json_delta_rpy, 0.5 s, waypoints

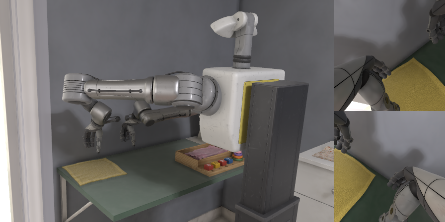R 701 59 135, -1 -1 -100, 100 -5 -1, 75, tips 11 5 134, 25 96 135, 7 96 135, -11 97 132. L 711 250 136, 0 0 -100, -100 5 0, 75, tips 11 -5 134, 25 -96 135, 7 -97 135, -11 -97 131. Base. Camera -642 957 669, 74 -64 -22, -65 -76 4

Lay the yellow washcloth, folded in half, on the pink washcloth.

{"right": {"position": {"x": 31.7, "y": 82.1, "z": -52.0}, "rotation": {"roll": 0.2, "pitch": -0.6, "yaw": -0.1}, "thumb": {"thumb_x": 0.4, "thumb_y": -0.2, "thumb_z": 0.0}, "index": {"index_x": 0.0, "index_y": 0.2, "index_z": 0.0}, "middle": {"middle_x": 0.0, "middle_y": 0.2, "middle_z": 0.0}, "ring": {"ring_x": 0.0, "ring_y": 0.2, "ring_z": 0.0}}, "left": {"position": {"x": 31.8, "y": 82.2, "z": -52.0}, "rotation": {"roll": -0.1, "pitch": 0.1, "yaw": 0.0}, "thumb": {"thumb_x": 0.5, "thumb_y": -0.1, "thumb_z": -0.9}, "index": {"index_x": 0.0, "index_y": -0.2, "index_z": 0.0}, "middle": {"middle_x": 0.0, "middle_y": -0.2, "middle_z": 0.0}, "ring": {"ring_x": 0.0, "ring_y": -0.2, "ring_z": 0.0}}}
